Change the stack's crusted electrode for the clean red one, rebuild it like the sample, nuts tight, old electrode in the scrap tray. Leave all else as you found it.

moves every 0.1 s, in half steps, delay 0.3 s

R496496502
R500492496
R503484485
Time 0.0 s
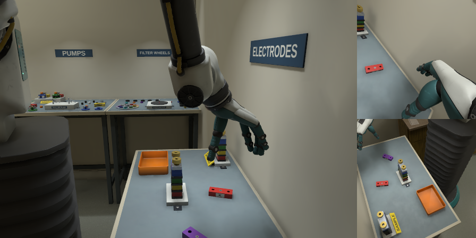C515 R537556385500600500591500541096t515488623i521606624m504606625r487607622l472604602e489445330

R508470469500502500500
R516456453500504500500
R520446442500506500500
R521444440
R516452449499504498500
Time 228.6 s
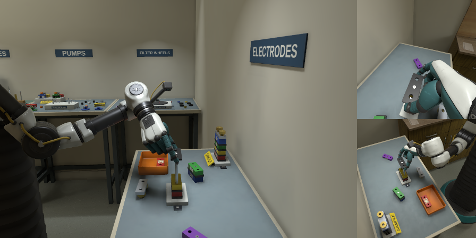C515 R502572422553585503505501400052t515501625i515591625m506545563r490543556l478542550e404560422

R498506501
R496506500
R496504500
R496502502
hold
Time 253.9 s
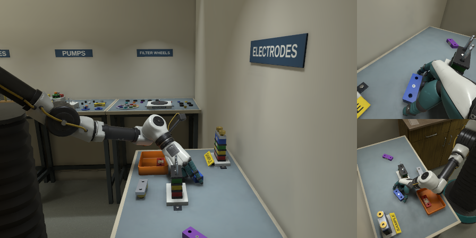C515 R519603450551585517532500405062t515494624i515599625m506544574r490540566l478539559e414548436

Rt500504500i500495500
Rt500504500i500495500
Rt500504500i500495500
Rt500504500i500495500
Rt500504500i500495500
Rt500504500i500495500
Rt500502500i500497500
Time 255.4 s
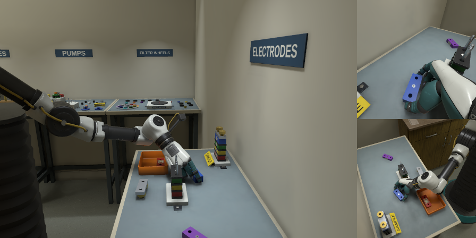C515 R519603450550585517532500405046t515504624i515586625m506544569r490540562l479539555e414548436

R495438498m500500497r500501497l500500498
R491416491500504500500
R484404479500506500500m500500497l500501498
R473406462500510500500m500501498r499501498
R466414448500516500500
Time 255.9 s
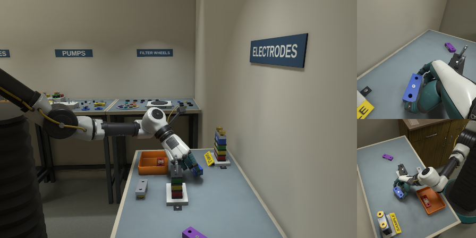C515 R518592450551585516531500405046t515504624i515586625m506544565r490541558l479540553e412550435

R461426437498520501500
R457432430498520501500r500502499l500501500
R454440429499520498500
R457446434499520498500
R465462446498516501500
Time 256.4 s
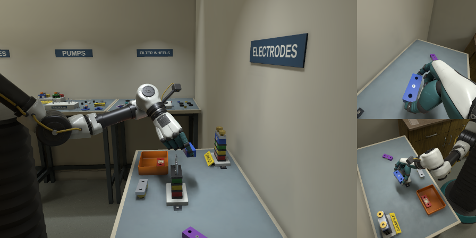C515 R511573438552585510520500402046t515504624i515586625m506545563r490542556l478541551e409554432

R473482457498512501500
R482504473500508500500
R490520485500506500500
R495520494
R497510499
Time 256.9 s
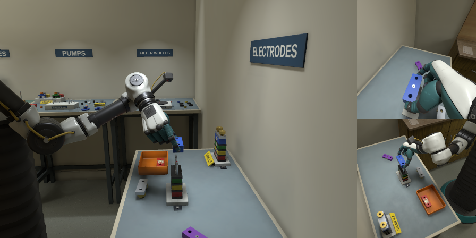C515 R502565423553585503506500400046t515504624i515586625m506545563r490543556l478541551e406558423

hold
R496496502
hold
hold
hold
R497498499
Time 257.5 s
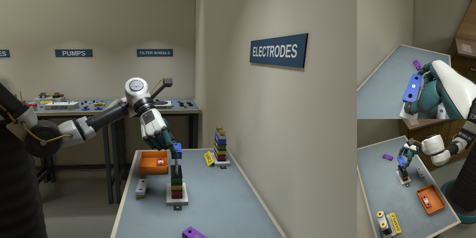C515 R502569422553585502505500400046t515504624i515586625m506545563r490543556l478541551e405559423

R497502499
R497506499
R496508500500498500500t500517499
R496508500
R496508500
R497506499
R498506501
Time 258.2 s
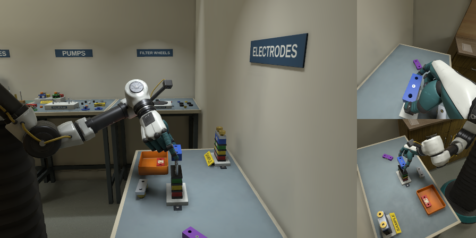C515 R502571422553585503506500400046t515504624i515586625m506545563r490543556l478541551e404560422

R498506501
R496504502
hold
hold
hold
